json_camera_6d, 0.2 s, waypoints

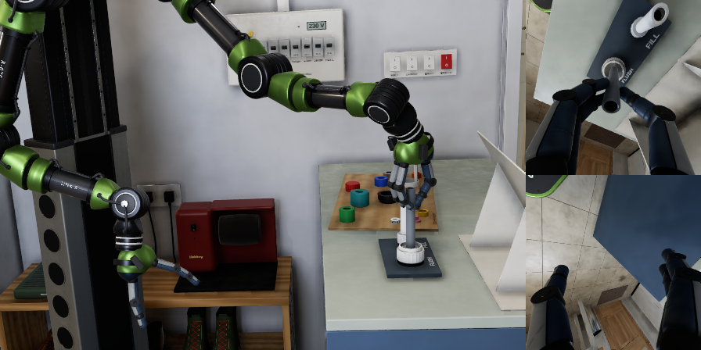R -214 282 1584, 60 78 17, 75 -62 23, 126, tips 0 -75 146, 12 74 147, -12 74 147. L 325 57 1536, 1 97 26, 93 -11 35, 9, tips 0 15 145, 12 -13 147, -12 -10 146. Base. Camera 1500, -5 -97 -26
{"right": {"position": [-0.214, 0.282, 1.584], "rotation": [-0.287, 0.010, 0.958, 0.750, -0.620, 0.231], "gripper": 0.126, "thumb": [0.000, -0.075, 0.146], "index": [0.012, 0.074, 0.147], "middle": [-0.012, 0.074, 0.147]}, "left": {"position": [0.325, 0.057, 1.536], "rotation": [-0.368, -0.237, 0.899, 0.930, -0.108, 0.352], "gripper": 0.009, "thumb": [0.000, 0.015, 0.145], "index": [0.012, -0.013, 0.147], "middle": [-0.012, -0.010, 0.146]}, "base": [0.000, 0.000, 0.000]}

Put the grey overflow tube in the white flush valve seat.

{"right": {"position": [-0.214, 0.282, 1.584], "rotation": [-0.287, 0.010, 0.958, 0.750, -0.619, 0.231], "gripper": 0.126, "thumb": [0.000, -0.075, 0.146], "index": [0.012, 0.074, 0.147], "middle": [-0.012, 0.074, 0.147]}, "left": {"position": [0.326, 0.079, 1.542], "rotation": [-0.368, -0.236, 0.899, 0.930, -0.108, 0.352], "gripper": 0.000, "thumb": [0.000, 0.005, 0.141], "index": [0.012, -0.002, 0.142], "middle": [-0.012, -0.004, 0.143]}, "base": [0.000, 0.000, 0.000]}
